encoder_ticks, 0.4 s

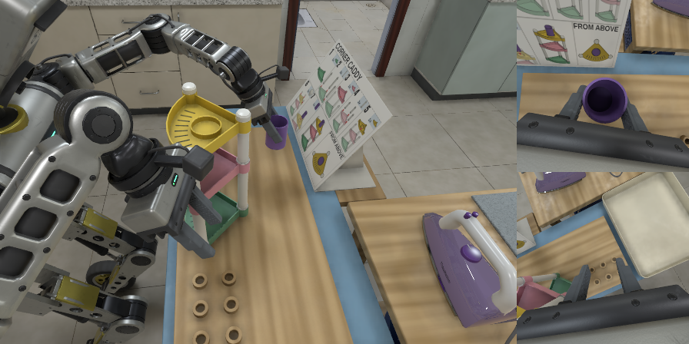R joints 124 56 -82 100 -89 105 52, 460 -289 337, 49 -8 -87, -16 -99 0, 44. L joints 108 29 -97 80 -98 70 46, 613 121 185, 53 -8 -85, -14 -99 1, 54. Torso joints 304. Camera 495 -547 726, 8 69 -72, 100 -7 4
3458,2684,1119,3190,1037,3239,2642,44,3271,2377,942,2964,937,2849,2573,54,304

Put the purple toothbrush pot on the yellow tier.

3460,2682,1119,3187,1038,3241,2640,44,3386,2358,982,2974,1022,2956,2580,44,302
